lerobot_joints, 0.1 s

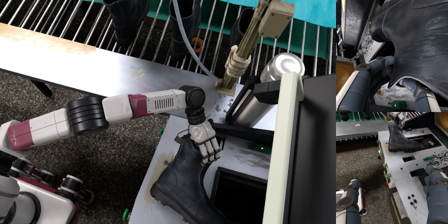R joints 141 54 103 115 123 67 -99, 486 -80 357, 30 69 -66, 95 -23 19, 126, tips 0 -75 145, 23 74 147, 0 74 147, -23 74 147. L joints 142 22 -31 54 68 -75 -97, 759 445 148, 52 -57 -64, -53 37 -76, 1, tips 0 11 144, 23 -4 145, 0 -8 146, -23 -10 147. Torso joints 122. Camera 672 213 1051, -10 36 -93, 94 34 3
{"right_j1.pos": 140.7, "right_j2.pos": 53.9, "right_j3.pos": 103.5, "right_j4.pos": 115.3, "right_j5.pos": 123.4, "right_j6.pos": 66.8, "right_j7.pos": -98.8, "right_grip.pos": 100, "right_thumb_x.pos": 0.0, "right_thumb_y.pos": -75.3, "right_thumb_z.pos": 145.1, "right_index_x.pos": 23.0, "right_index_y.pos": 73.6, "right_index_z.pos": 146.7, "right_middle_x.pos": 0.0, "right_middle_y.pos": 73.6, "right_middle_z.pos": 146.7, "right_ring_x.pos": -23.0, "right_ring_y.pos": 73.6, "right_ring_z.pos": 146.7, "left_j1.pos": 141.8, "left_j2.pos": 21.9, "left_j3.pos": -31.1, "left_j4.pos": 54.3, "left_j5.pos": 67.9, "left_j6.pos": -75.2, "left_j7.pos": -96.8, "left_grip.pos": 1, "left_thumb_x.pos": 0.0, "left_thumb_y.pos": 10.8, "left_thumb_z.pos": 144.2, "left_index_x.pos": 23.0, "left_index_y.pos": -3.5, "left_index_z.pos": 145.4, "left_middle_x.pos": 0.0, "left_middle_y.pos": -8.1, "left_middle_z.pos": 146.4, "left_ring_x.pos": -23.0, "left_ring_y.pos": -10.3, "left_ring_z.pos": 147.1, "t1.pos": 122.2}

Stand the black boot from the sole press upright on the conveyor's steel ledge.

{"right_j1.pos": 140.6, "right_j2.pos": 53.9, "right_j3.pos": 103.4, "right_j4.pos": 115.4, "right_j5.pos": 123.3, "right_j6.pos": 66.7, "right_j7.pos": -98.7, "right_grip.pos": 100, "right_thumb_x.pos": 0.0, "right_thumb_y.pos": -75.3, "right_thumb_z.pos": 145.1, "right_index_x.pos": 23.0, "right_index_y.pos": 73.6, "right_index_z.pos": 146.8, "right_middle_x.pos": 0.0, "right_middle_y.pos": 73.6, "right_middle_z.pos": 146.8, "right_ring_x.pos": -23.0, "right_ring_y.pos": 73.6, "right_ring_z.pos": 146.8, "left_j1.pos": 146.6, "left_j2.pos": 17.4, "left_j3.pos": -34.9, "left_j4.pos": 56.9, "left_j5.pos": 64.4, "left_j6.pos": -71.9, "left_j7.pos": -97.5, "left_grip.pos": 0, "left_thumb_x.pos": 0.0, "left_thumb_y.pos": -19.2, "left_thumb_z.pos": 125.1, "left_index_x.pos": 23.0, "left_index_y.pos": 5.6, "left_index_z.pos": 140.3, "left_middle_x.pos": 0.0, "left_middle_y.pos": 7.8, "left_middle_z.pos": 139.0, "left_ring_x.pos": -23.0, "left_ring_y.pos": 9.7, "left_ring_z.pos": 137.5, "t1.pos": 122.5}
